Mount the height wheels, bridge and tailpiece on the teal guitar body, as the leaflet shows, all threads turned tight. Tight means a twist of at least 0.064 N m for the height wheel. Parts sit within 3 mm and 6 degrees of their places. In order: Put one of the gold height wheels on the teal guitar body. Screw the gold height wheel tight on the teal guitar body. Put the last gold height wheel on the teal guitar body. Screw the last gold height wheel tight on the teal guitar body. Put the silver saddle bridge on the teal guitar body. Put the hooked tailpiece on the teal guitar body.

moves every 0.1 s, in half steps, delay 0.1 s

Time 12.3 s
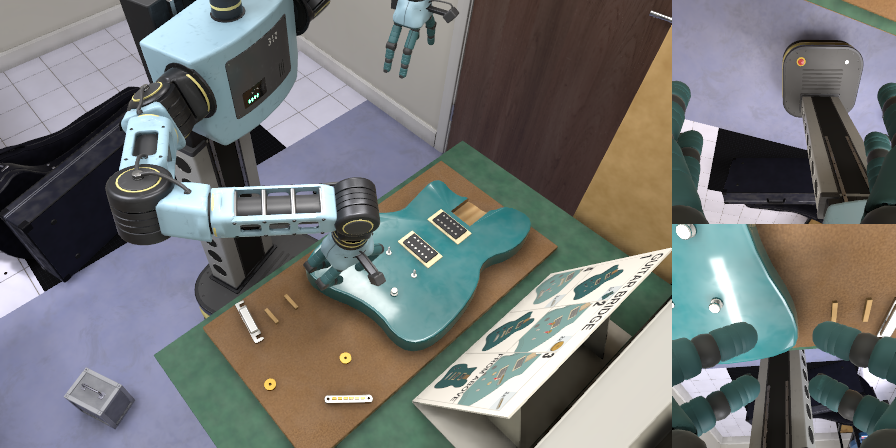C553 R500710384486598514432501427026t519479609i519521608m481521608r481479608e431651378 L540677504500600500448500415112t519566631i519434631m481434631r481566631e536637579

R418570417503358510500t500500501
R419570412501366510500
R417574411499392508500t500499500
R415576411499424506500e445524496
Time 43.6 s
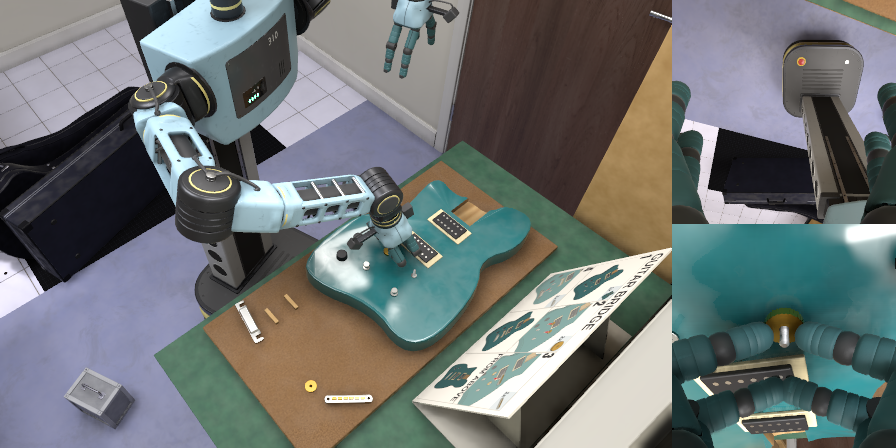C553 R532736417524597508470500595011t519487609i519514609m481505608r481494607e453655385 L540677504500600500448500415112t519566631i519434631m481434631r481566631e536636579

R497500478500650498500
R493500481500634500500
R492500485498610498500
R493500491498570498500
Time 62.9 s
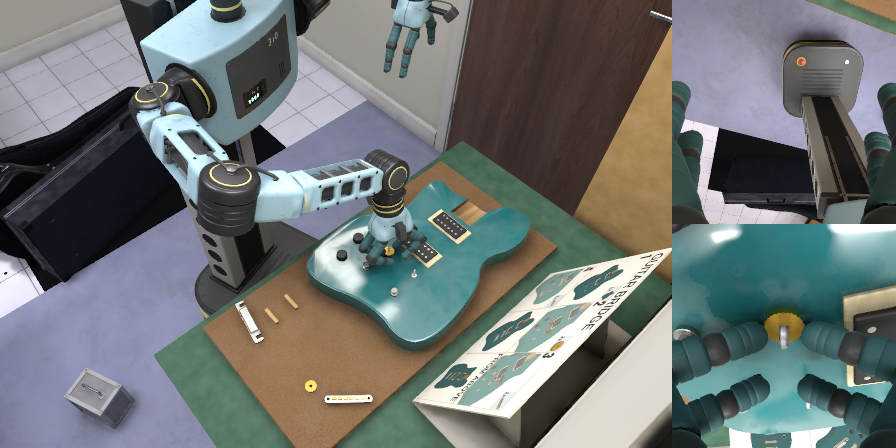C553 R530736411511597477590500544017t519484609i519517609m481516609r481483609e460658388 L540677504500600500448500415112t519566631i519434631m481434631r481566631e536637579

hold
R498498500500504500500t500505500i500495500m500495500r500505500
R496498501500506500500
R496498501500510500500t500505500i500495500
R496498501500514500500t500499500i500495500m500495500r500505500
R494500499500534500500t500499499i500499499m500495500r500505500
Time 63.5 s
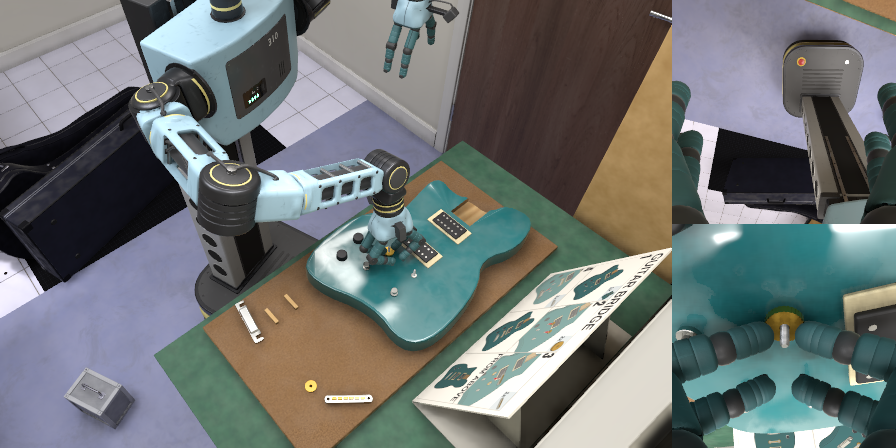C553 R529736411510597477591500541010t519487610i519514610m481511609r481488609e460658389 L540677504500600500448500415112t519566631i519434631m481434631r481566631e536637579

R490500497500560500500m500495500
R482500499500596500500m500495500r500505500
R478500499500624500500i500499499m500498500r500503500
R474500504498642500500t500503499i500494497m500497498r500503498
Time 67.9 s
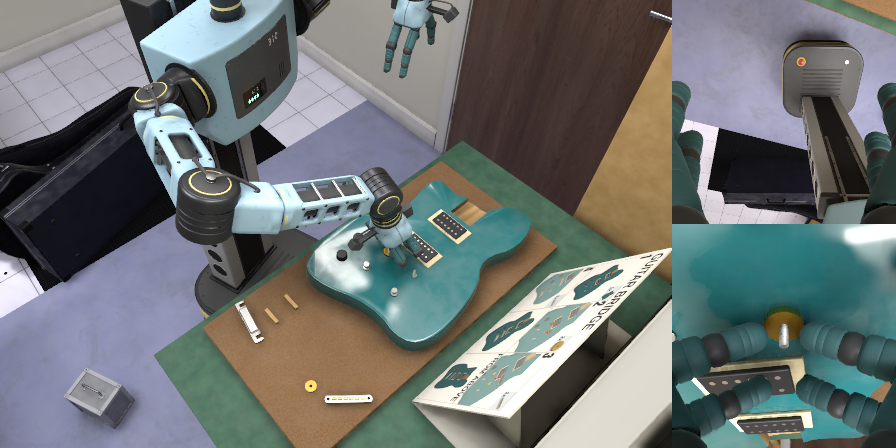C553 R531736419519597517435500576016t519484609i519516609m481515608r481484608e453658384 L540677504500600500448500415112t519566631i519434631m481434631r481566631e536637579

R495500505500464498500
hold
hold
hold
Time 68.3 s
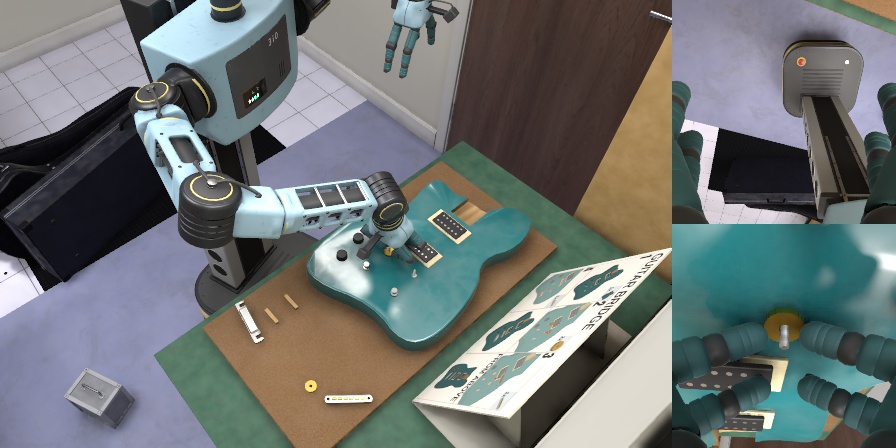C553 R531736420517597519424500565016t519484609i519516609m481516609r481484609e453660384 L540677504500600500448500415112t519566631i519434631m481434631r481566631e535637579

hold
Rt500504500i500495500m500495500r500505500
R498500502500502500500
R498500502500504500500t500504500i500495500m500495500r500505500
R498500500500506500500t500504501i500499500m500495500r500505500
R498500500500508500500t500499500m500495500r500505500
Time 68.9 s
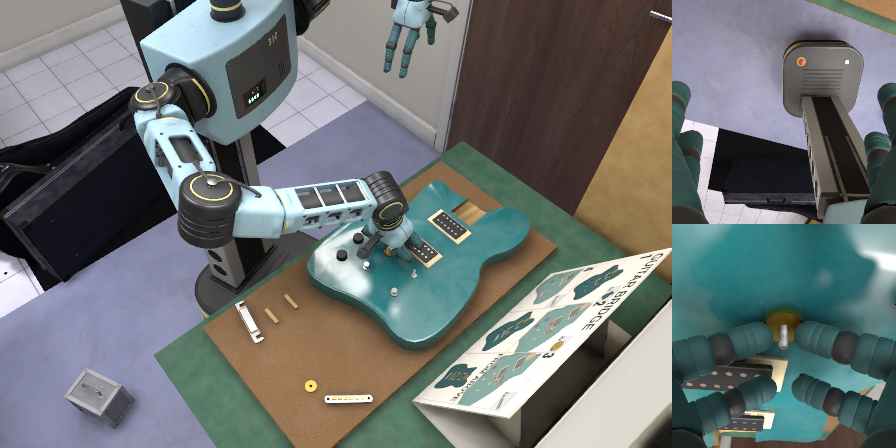C553 R531736420517597519425500566010t519487609i519513610m481511609r481489609e453659384 L540677504500600500448500415112t519566631i519434631m481434631r481566631e536637579

R500500500500514500500t500500499i500500499m500495500r500505500
R502502498500534500500m500495500r500505500
R503500494500558500500t500503499i500497499m500499499r500501499
R505500489500578500500t500506497i500493495m500495495r500504495e503480504
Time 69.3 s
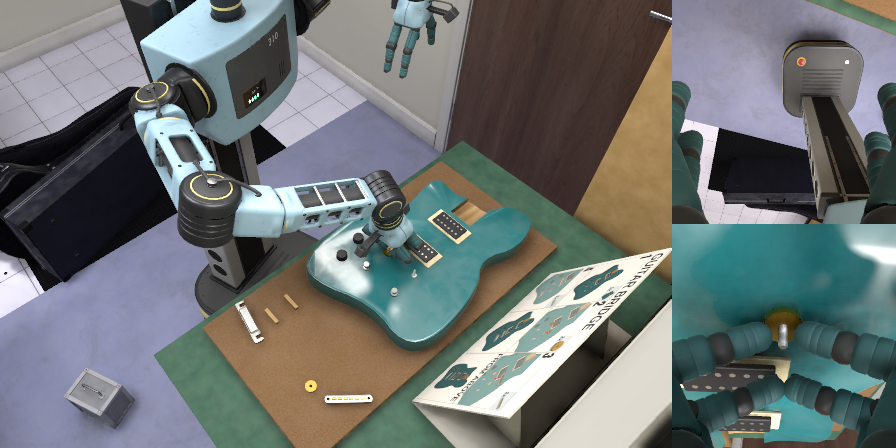C553 R531736419519597517433500574011t519486609i519513609m481507610r481493609e453659384 L540677504500600500448500415112t519566631i519434631m481434631r481566631e536637579

R504500487500588498500t500508495i500488492m500492492r500508492e505476505
R502502488500594498500t500509494m500491492r500509492e509476509
R500502486500596498500r500508494e514482510
R498502486500596500500m500493494e516484512
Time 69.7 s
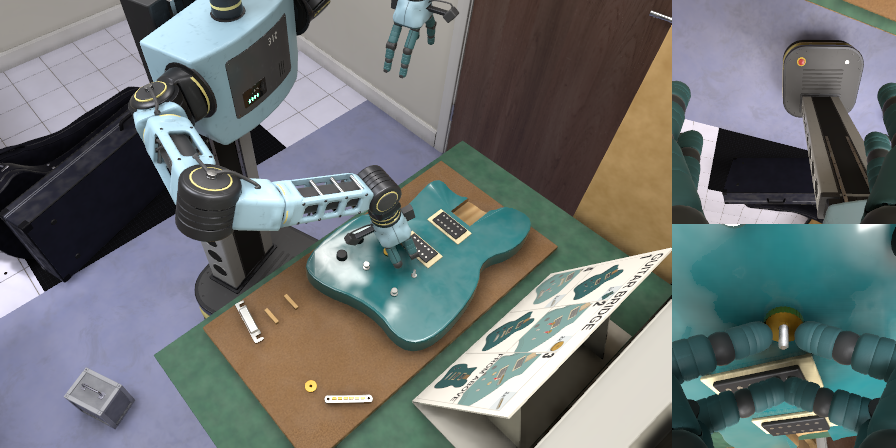C553 R532736417525597506476501597011t519486609i519513609m481505607r481495607e453655385 L540677504500600500448500415112t519566631i519434631m481434631r481566631e536637579

R498502486500596500500e518484514
R496500484500596500500
R494500487500592498500
R495500491500568498500
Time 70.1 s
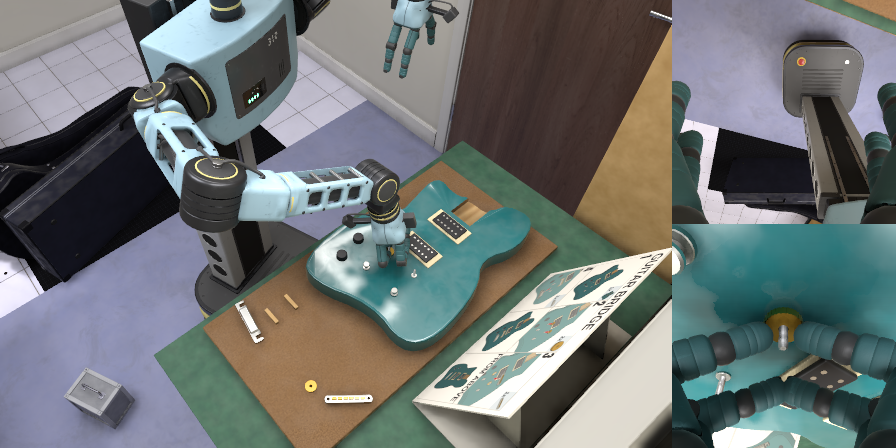C553 R532736414524597492529501596011t519487609i519513609m481505607r481495607e456652387 L540677504500600500448500415112t519566631i519434631m481434631r481566631e536637579

hold
R496502499500516500500
hold
R498502500
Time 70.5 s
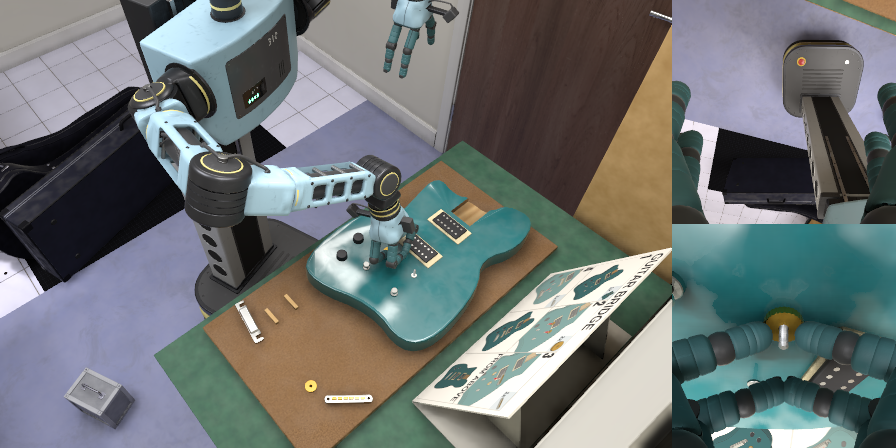C553 R532736413522597487550500587011t519486610i519514609m481505607r481495607e457652388 L540677504500600500448500415112t519566631i519434631m481434631r481566631e536637579

hold
R498500500t500505497i500493496m500496497r500504497
Rt500501500i500501500m500500501r500500499
R498492500t500498500i500502500m500502500r500498500
R498480500t500495500i500505500m500504500r500496500
R494458503t500490500i500509500m500513500r500488501
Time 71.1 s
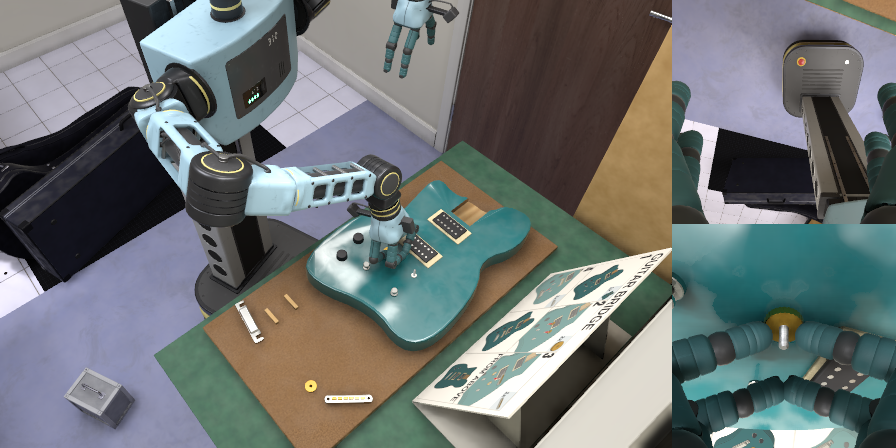C553 R532736413522597487550500586013t519486610i519514609m481507608r481493607e457652388 L540677504500600500448500415112t519566631i519434631m481434631r481566631e536637579

R487438508t500494500i500506500m500513501r500488501
R481432511r500490501
R481438511r500494501
R485456508
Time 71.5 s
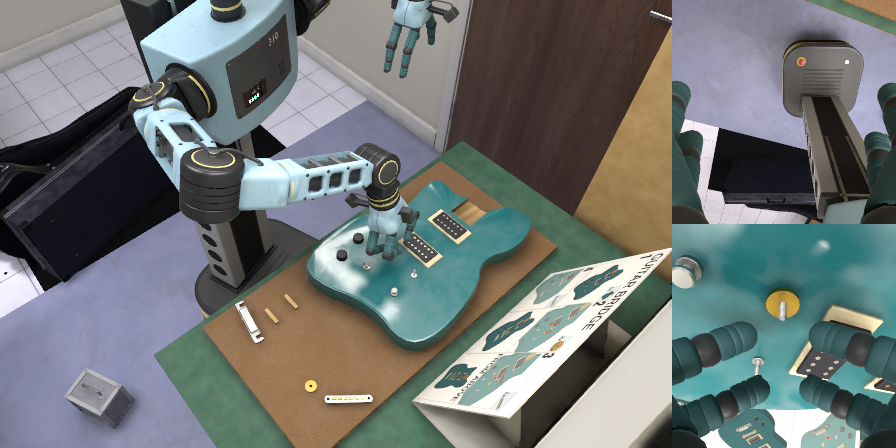C553 R530727414522597486550500586026t519479610i519521609m481519609r481481608e454647387 L540677504500600500448500415112t519566631i519434631m481434631r481566631e536637579

R490476503
Rt500500499m500501500
hold
hold
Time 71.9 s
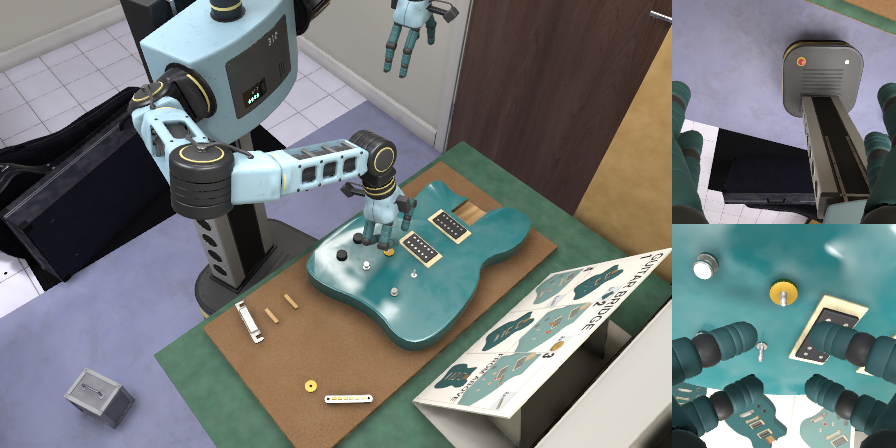C553 R529723415522597487550500586026t519479609i519521609m481521609r481479609e453646387 L540677504500600500448500415112t519566631i519434631m481434631r481566631e536637579

R495500497500486500500
R493502491500466500500e482502490
R485504482502430500500e460510477
R478506473502400500500
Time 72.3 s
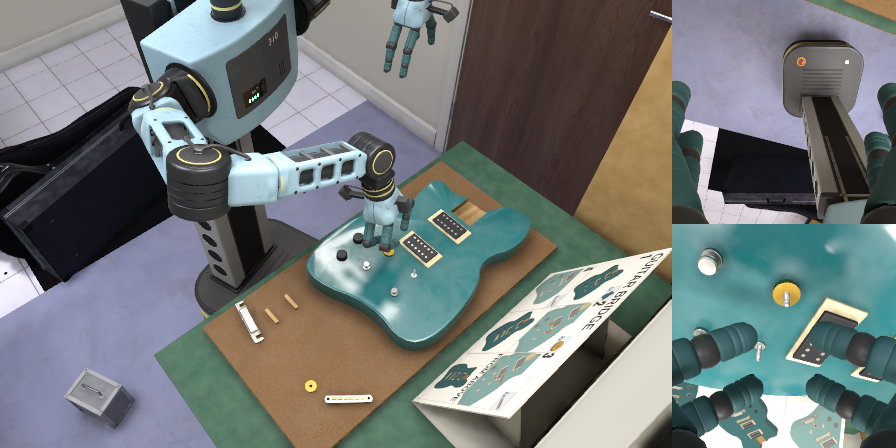C553 R528723414524597491535500594026t519479609i519521609m481521609r481479609e450646385 L540677504500600500448500415112t519566631i519434631m481434631r481566631e536637579

R471508468502376500500
R465508465500362500500
R460508461500356498500
R456508460500354498500
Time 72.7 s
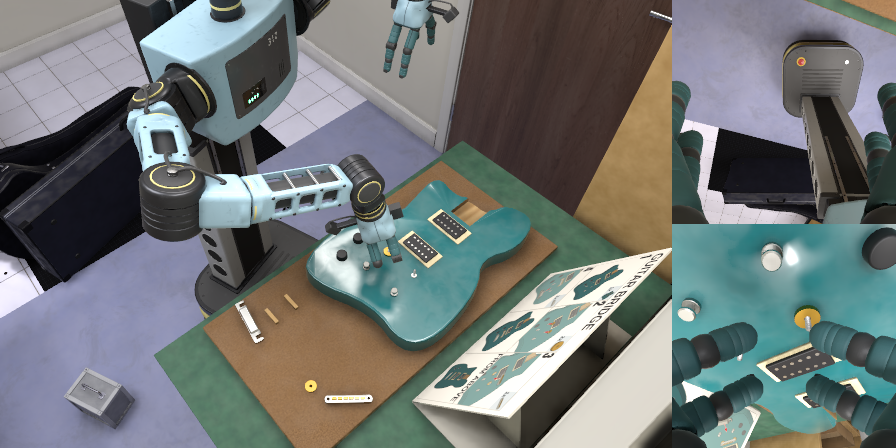C553 R523724408523597509464500593026t519479609i519521609m481521609r481479609e440652380 L540677504500600500448500415112t519566631i519434631m481434631r481566631e536637579

R450510457500354498500
R447510453500352500500e483524492
R444510449500352500500e495518497
R442508446502352500500
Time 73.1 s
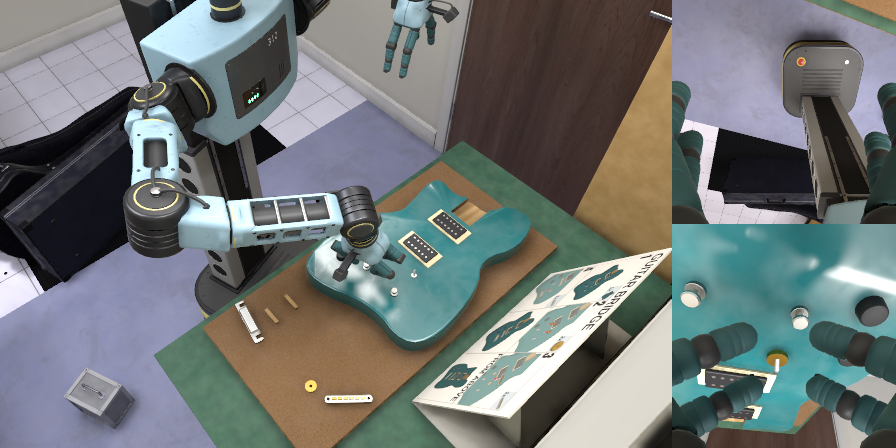C553 R515726401509597524407500536026t519479609i519521609m481521609r481479609e435657378 L540677504500600500448500415112t519566631i519434631m481434631r481566631e536637579

R441508442502352500500
R443508435500354500500
R444510431500354500500
R447508427498354500500e510502503
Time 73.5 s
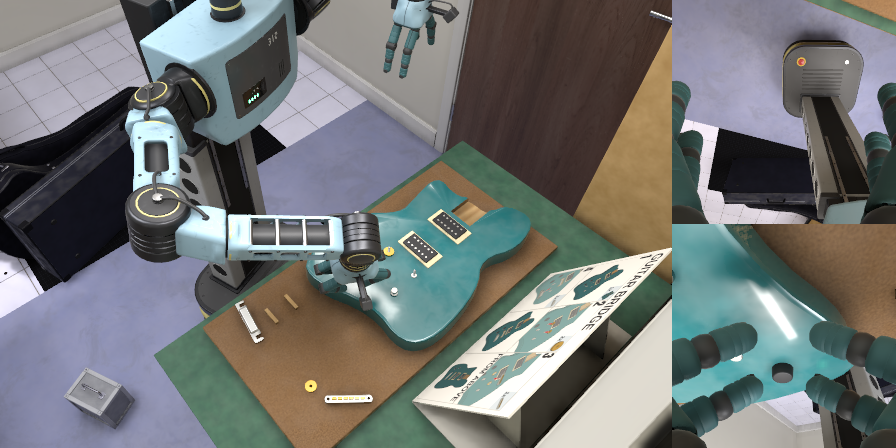C553 R505728391489597524410501456026t519479609i519521609m481521609r481479609e435660378 L540677504500600500448500415112t519566631i519434631m481434631r481566631e536637579

R449508422498352500500e510496503
R452510416498352500500
R453514408498354500500
R451520398498362500500
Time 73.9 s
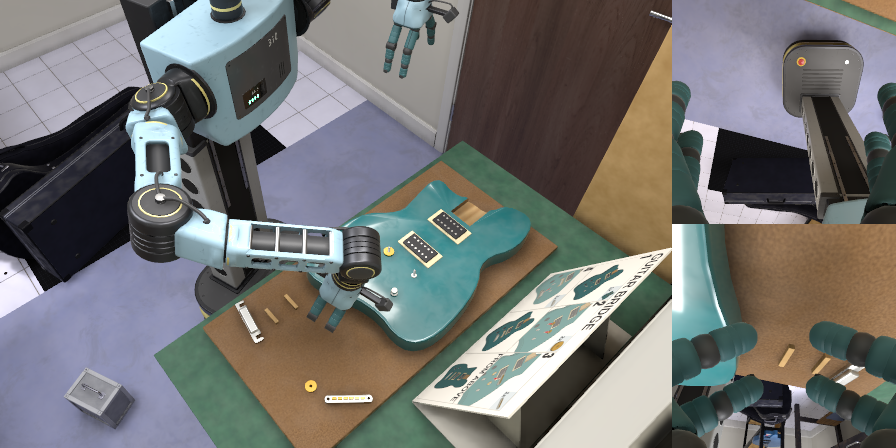C553 R497730377476597508472501404026t519479609i519521609m481521609r481479609e435660378 L540677504500600500448500415112t519566631i519434631m481434631r481566631e535637579

R448532388498394500500
R443544383498428500500
R444552385496462501500
R447552394
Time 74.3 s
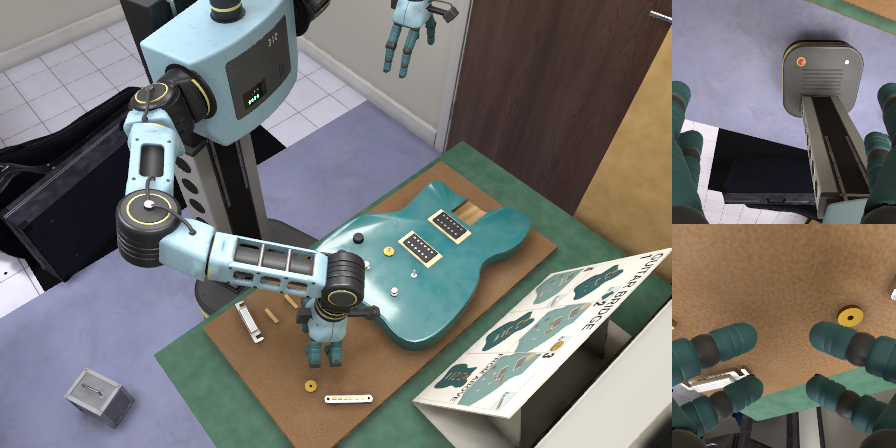C553 R488736359475597497520502402026t519479609i519521609m481521609r481479609e429662377 L540677504500600500448500415112t519566631i519434631m481434631r481566631e535637579

R458542419
R470530444
R481516468
hold
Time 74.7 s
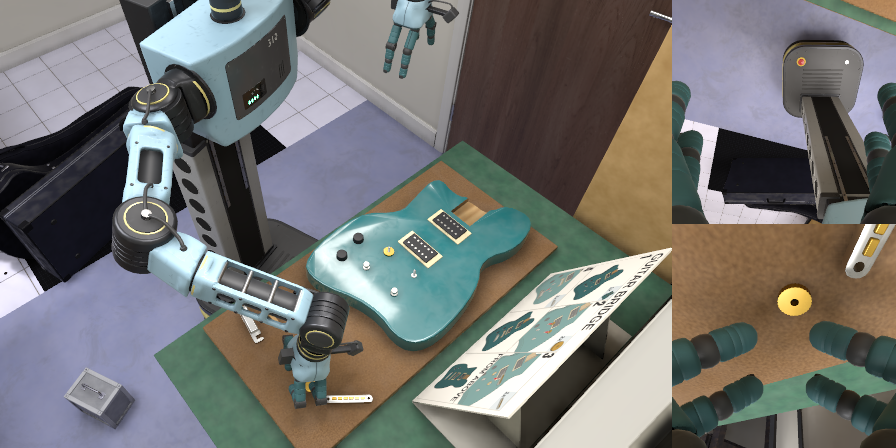C553 R482742347475597495523501403026t519479609i519521609m481521609r481479609e428665376 L540677504500600500448500415112t519566631i519434631m481434631r481566631e535637579

hold
hold
R500498502
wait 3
R501498504e508496501
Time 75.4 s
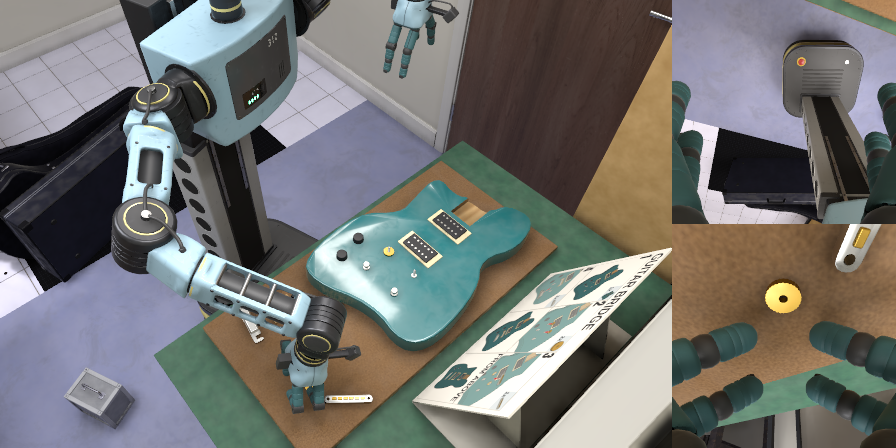C553 R482742346475597494523500403026t519479609i519521609m481521609r481479609e428665376 L540677504500600500448500415112t519566631i519434631m481434631r481566631e535637579

Re508494501
R501498504
hold
hold
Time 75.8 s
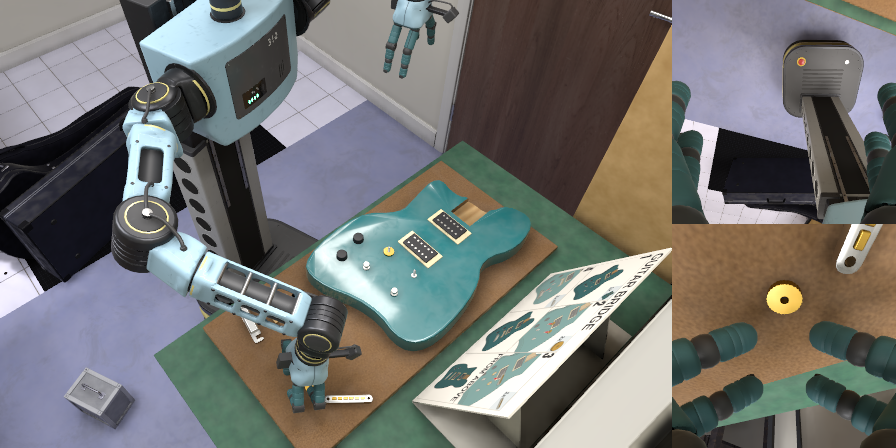C553 R482742347475597494523500403026t519479609i519521609m481521609r481479609e428664376 L540677504500600500448500415112t519566631i519434631m481434631r481566631e536637579

R498498502
hold
R498502502
R500510500
R500522500
R500530500
R500530502502500498500
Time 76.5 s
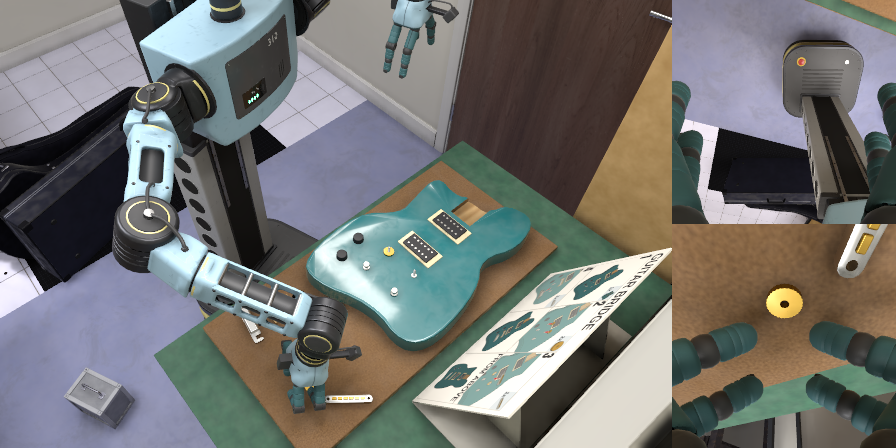C553 R482744347475597494523500403026t519479609i519521609m481521609r481479609e429665376 L540677504500600500448500415112t519566631i519434631m481434631r481566631e536637579

R498524502
R498516502
hold
hold
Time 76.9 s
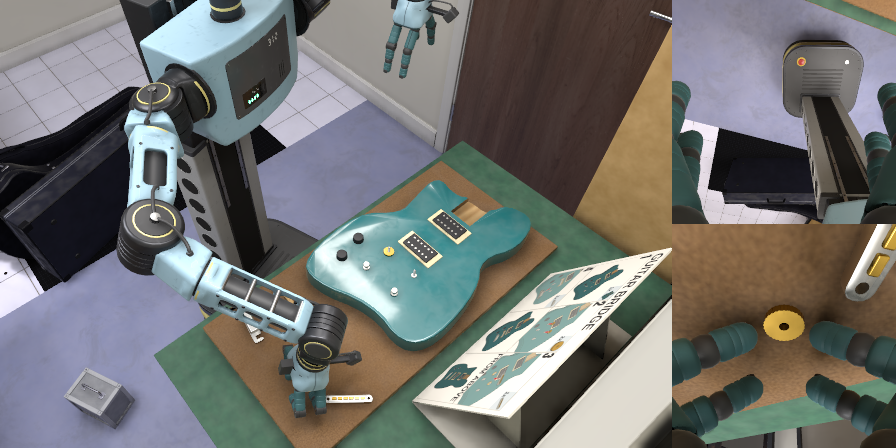C553 R482748347476597495523501403026t519479609i519521609m481521609r481479609e430667377 L540677504500600500448500415112t519566631i519434631m481434631r481566631e535637579

hold
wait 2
Rt500505500i500495500m500495500r500505500
hold
Ri500495500
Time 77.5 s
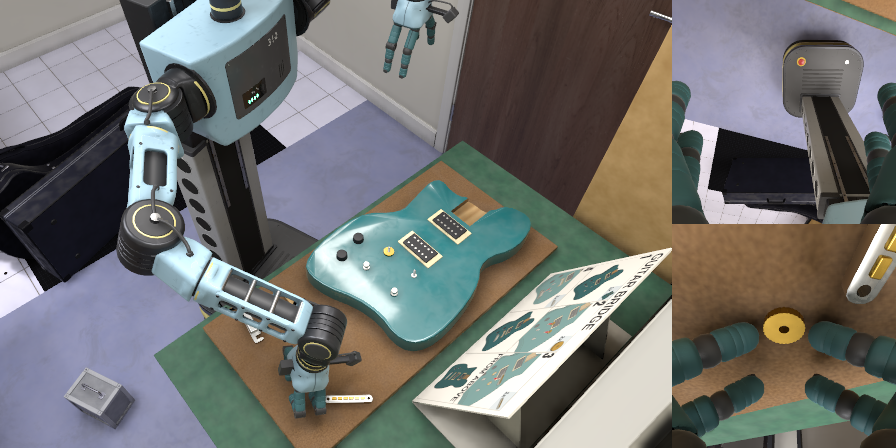C553 R482749347476597495523501403020t519482609i519518609m481518609r481482609e430667377 L540677504500600500448500415112t519566631i519434631m481434631r481566631e536637579

Rt500505500i500495500m500495500r500505500
Rt500505500i500495500m500495500r500505500
Rt500505500i500495500r500505500
Rt500499500i500501500m500495500r500505500
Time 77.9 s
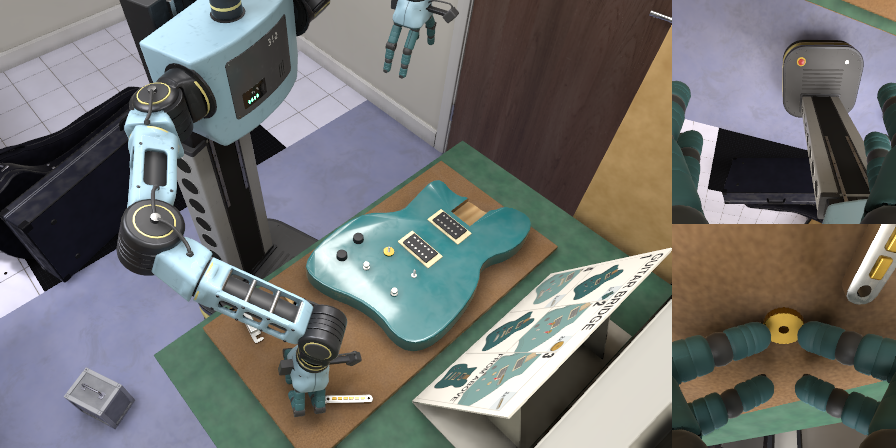C553 R482748347476597495523501403012t519486609i519515610m481513609r481487609e430667377 L540677504500600500448500415112t519566631i519434631m481434631r481566631e536637579

Ri500501499m500495500r500505500
Rr500505500
Rm500495500r500505500
Rm500495500r500504500
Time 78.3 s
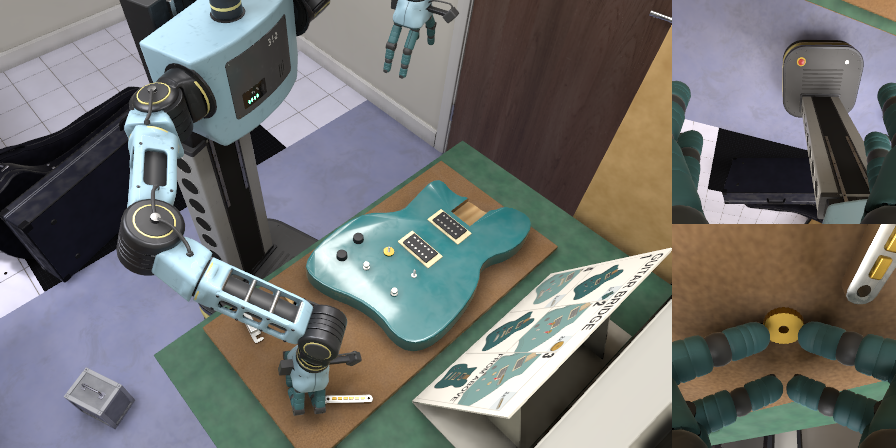C553 R482749347476597495523501403014t519485609i519515609m481508609r481493609e430667377 L540677504500600500448500415112t519566631i519434631m481434631r481566631e536637579

Rt500501499i500498499m500499499r500501499
Rt500503498i500496497m500498497r500503497
Ri500496498
Rm500497498
Rt500502500i500497499
hold
Rm500497498r500503498
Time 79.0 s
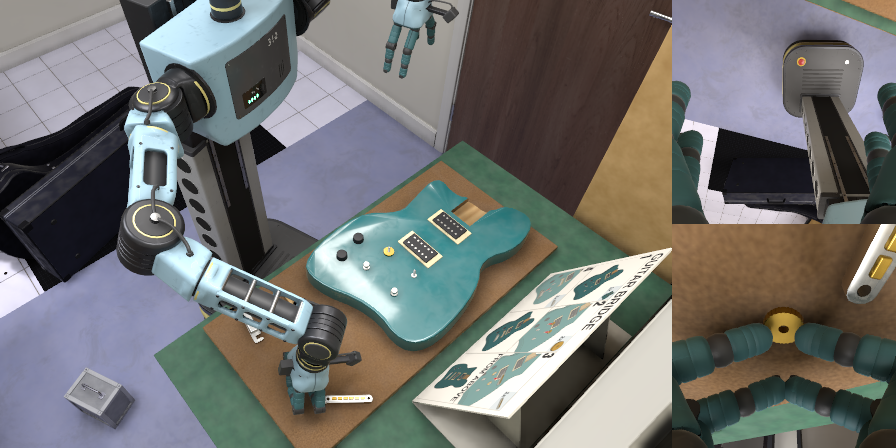C553 R482748347476597495523501403011t519487608i519514608m481507608r481494608e430667377 L540677504500600500448500415112t519566631i519434631m481434631r481566631e536637579

R498498500t500502499i500495498m500496498r500504498
R498492500t500503498i500494497m500495497r500505497
R498484500t500502499i500495498m500496498r500504498
R498476502i500496498m500497498r500503498
R503464508
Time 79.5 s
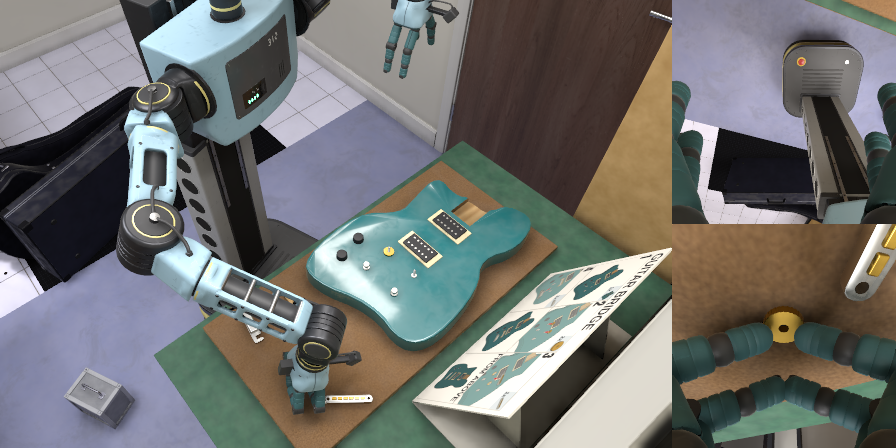C553 R482747347476597495523501403010t519487608i519513608m481506608r481494608e429666376 L540677504500600500448500415112t519566631i519434631m481434631r481566631e536637579

R515450518
R531438536
R550432554
R562432568500498502500t500503498i500495497m500496497r500504497
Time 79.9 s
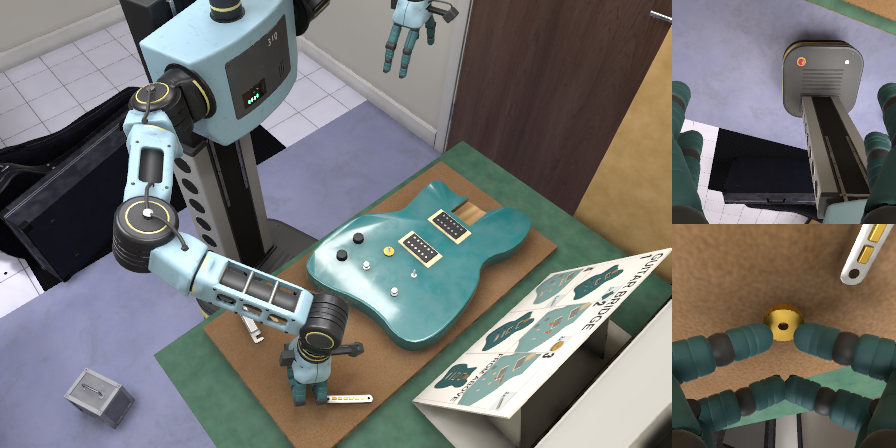C553 R485739350476597495523500403010t519487608i519513608m481506608r481494608e430663377 L540677504500600500448500415112t519566631i519434631m481434631r481566631e536637579

R569434575t500504498m500495497r500505497
R574442579500486502500i500494496m500494496r500506496
R580452580500468500500t500505497i500493495m500493495r500507495e563476517
R586468583500442500500t500503498i500495497m500496497r500504497e572478522
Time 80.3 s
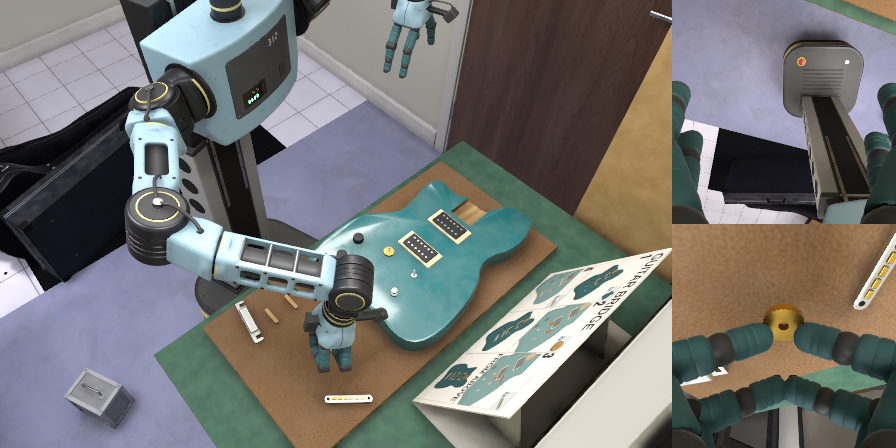C553 R497729361475597493527500404010t519487608i519513608m481506608r481495608e438659378 L540677504500600500448500415112t519566631i519434631m481434631r481566631e536637579

R593480584500420500500t500502499i500496498m500497498r500503498
R597490585500406500500t500503498i500495497r500504497
R601496587500398498500m500495497r500505497
R603498589500396498500t500504498i500493496m500494496r500506496
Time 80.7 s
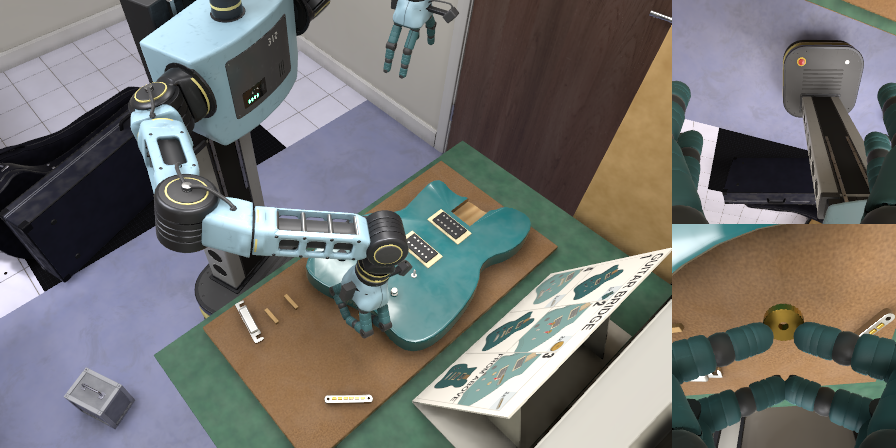C553 R513726375480597483565500424010t519487608i519513608m481506608r481495608e450657383 L540677504500600500448500415112t519566631i519434631m481434631r481566631e536637579

R606498590502394498500t500505497i500492495m500493495r500507495
R603500589502398498500i500491494
R596502583500406498500t500506496m500492494r500508494
R576510568500424498500
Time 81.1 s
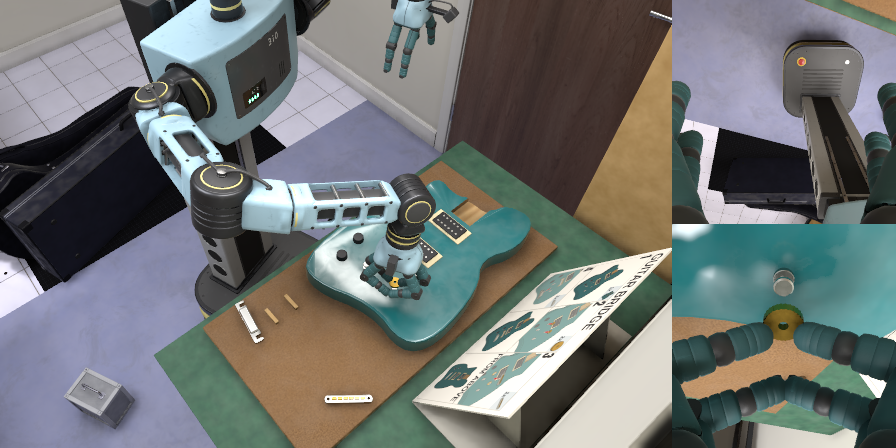C553 R531726389493597476596501473010t519487609i519513609m481506608r481495608e462658390 L540677504500600500448500415112t519566631i519434631m481434631r481566631e536637579

R549518544500450498500
R525520523500474498500
hold
R500506502t500504497i500493496m500495496r500505496
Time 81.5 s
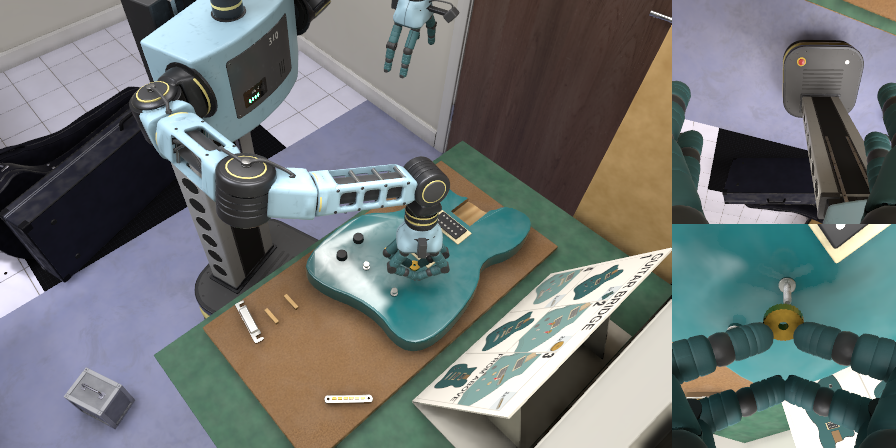C553 R539729396500597474600500501010t519487609i519513609m481506608r481495608e466659393 L540677504500600500448500415112t519566631i519434631m481434631r481566631e535637579

Rt500503498i500496497m500497498r500503498
hold
Rt500503499
hold
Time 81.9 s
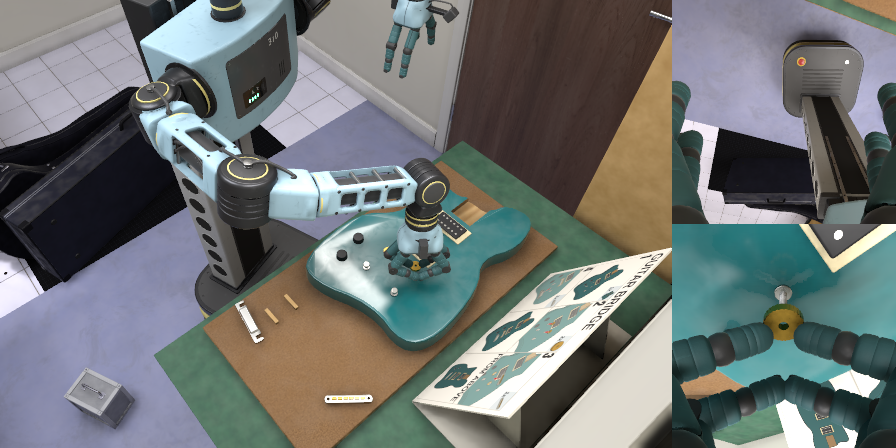C553 R539729396501597474600500502010t519487608i519513609m481506608r481495608e466659393 L540677504500600500448500415112t519566631i519434631m481434631r481566631e536637579

hold
R496498499
R496500499
hold
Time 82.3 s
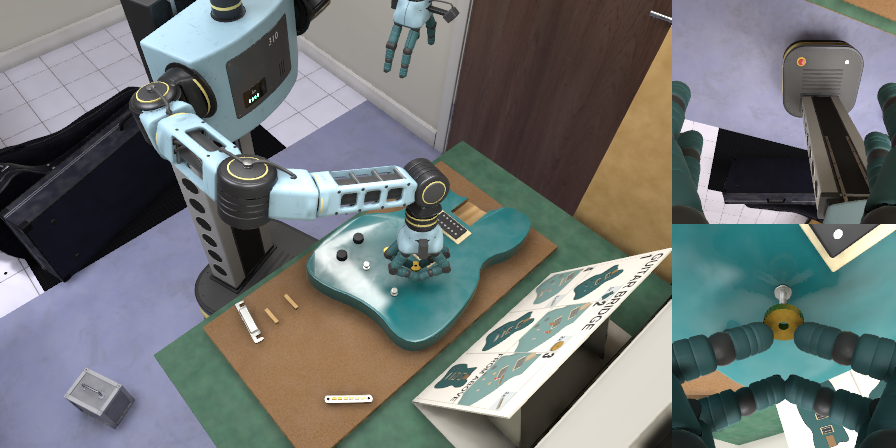C553 R539729396501597474600500502010t519487609i519513609m481506608r481495608e466659393 L540677504500600500448500415112t519566631i519434631m481434631r481566631e536637579

hold
hold
R498502500
R498506500
R498508500
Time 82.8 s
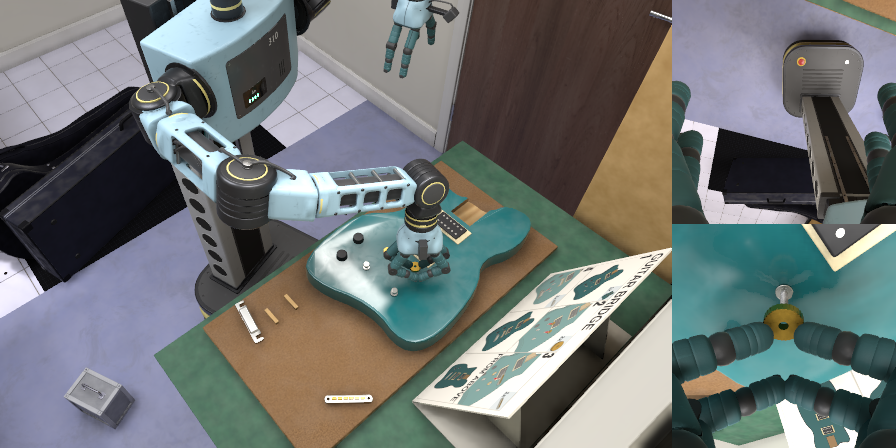C553 R539730396501597474600500502010t519487609i519513609m481506608r481495608e466660393 L540677504500600500448500415112t519566631i519434631m481434631r481566631e536637579

R498510500
R498510500
R496510501
R496508501
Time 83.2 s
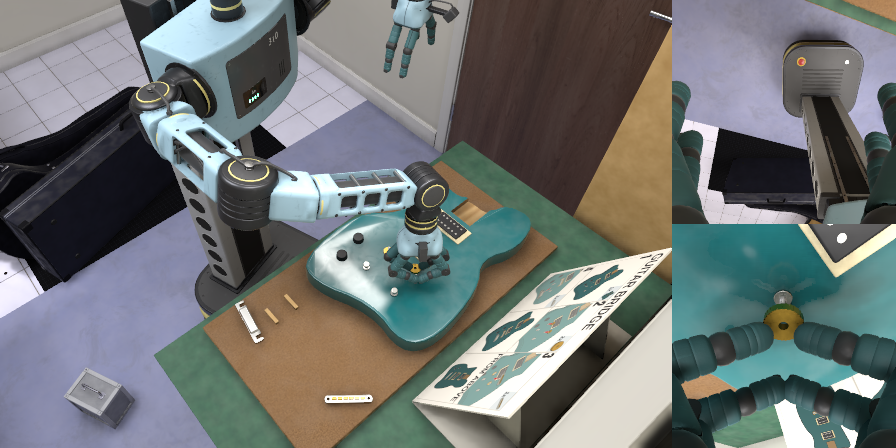C553 R539731396501597474600500502010t519487609i519513609m481506608r481495608e466661393 L540677504500600500448500415112t519566631i519434631m481434631r481566631e535637579

R496508499
hold
hold
hold
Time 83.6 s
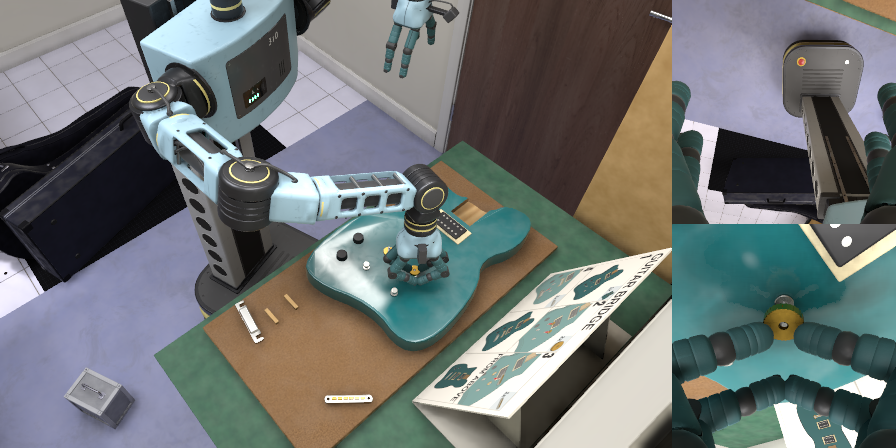C553 R539733396501597474600500502010t519487609i519513609m481506608r481495608e466661393 L540677504500600500448500415112t519566631i519434631m481434631r481566631e535637579

hold
R498504500
R498510502
R498514502
R498514500
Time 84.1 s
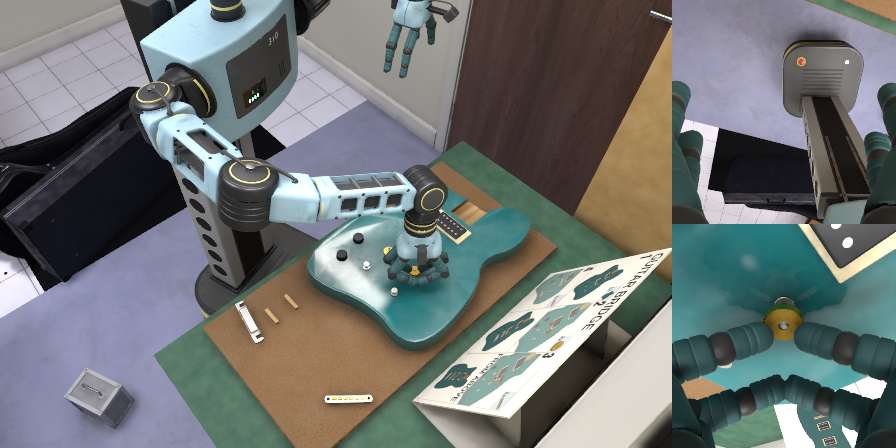C553 R539734396501597474600500502010t519487609i519513609m481506608r481495608e466662393 L540677504500600500448500415112t519566631i519434631m481434631r481566631e535637579

hold
hold
hold
R494500501500522500500
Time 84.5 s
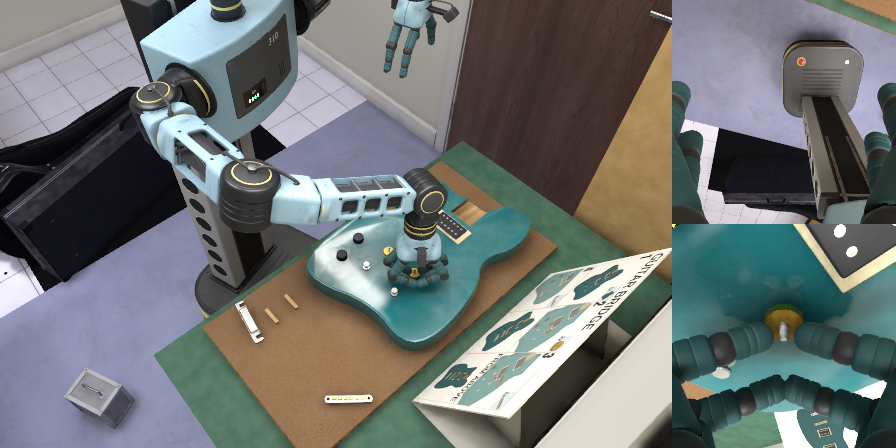C553 R539735396501597474600500502010t519487609i519513609m481506608r481495608e466662393 L540677504500600500448500415112t519566631i519434631m481434631r481566631e535637579

R488500502500548500500
R482500502500588500500
R479500507500618500500
R477500511500638500500t500503497i500495497m500495497r500505497e528512526
